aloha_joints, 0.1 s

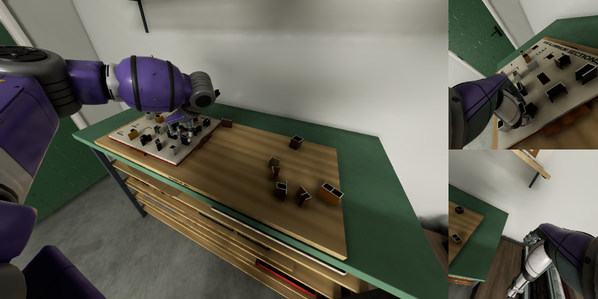R joints 170 75 -79 115 -84 115 -129, 369 -340 365, 0 0 -100, 97 -26 0, 96, tips 15 -12 123, 21 106 124, 4 106 125, -13 107 122. L joints 140 55 -116 99 70 -103 131, 523 379 66, 1 1 -100, 0 -100 -1, 13, tips 15 -27 124, 15 -65 126, 7 -44 67, -10 -41 59. Torso joints 353. Base. Head 27 40. Camera 184 39 392, 68 35 -64, 45 -89 0
[2.437, 0.962, -2.018, 1.725, 1.218, -1.793, 2.280, 0.13, 0.015, -0.027, 0.124, 0.015, -0.065, 0.126, 0.007, -0.044, 0.067, -0.010, -0.041, 0.059, 2.975, 1.316, -1.387, 2.005, -1.472, 2.002, -2.246, 1.00, 0.015, -0.012, 0.123, 0.021, 0.106, 0.124, 0.004, 0.106, 0.125, -0.013, 0.107, 0.122, 0.353, 0.000, 0.000, 0.000, 0.472, 0.699]

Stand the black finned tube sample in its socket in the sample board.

[2.426, 0.962, -2.019, 1.725, 1.212, -1.785, 2.287, 0.00, 0.015, -0.034, 0.124, 0.016, -0.058, 0.124, 0.006, -0.044, 0.067, -0.010, -0.041, 0.059, 2.975, 1.316, -1.387, 2.005, -1.472, 2.002, -2.246, 1.00, 0.015, -0.012, 0.123, 0.021, 0.106, 0.124, 0.004, 0.106, 0.125, -0.013, 0.107, 0.122, 0.353, 0.000, 0.000, 0.000, 0.471, 0.698]
